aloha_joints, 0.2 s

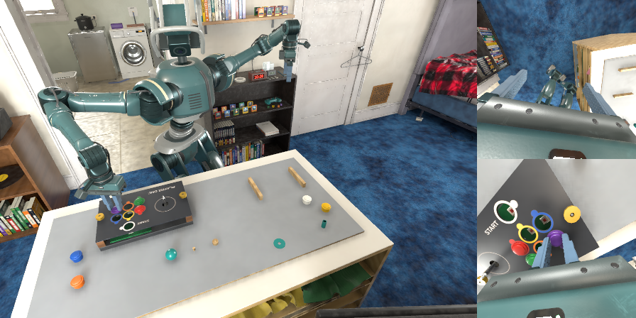R joints 73 133 -90 123 -87 73 51, 141 -540 938, 1 0 -100, -88 -47 -1, 23. L joints 128 69 -97 106 112 -114 71, 370 347 1171, 0 0 -100, 50 -86 0, 110. Torso joints 398. Base. Camera 841 -830 1573, -44 68 -58, 85 53 -2
[2.241, 1.206, -1.689, 1.851, 1.962, -1.982, 1.241, 1.00, 1.274, 2.330, -1.571, 2.151, -1.513, 1.270, 0.891, 0.21, 0.398, 0.000, 0.000, 0.000]

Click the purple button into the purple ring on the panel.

[2.241, 1.201, -1.689, 1.851, 1.963, -1.982, 1.244, 1.00, 1.273, 2.320, -1.596, 2.143, -1.524, 1.249, 0.892, 0.00, 0.398, 0.000, 0.000, 0.000]
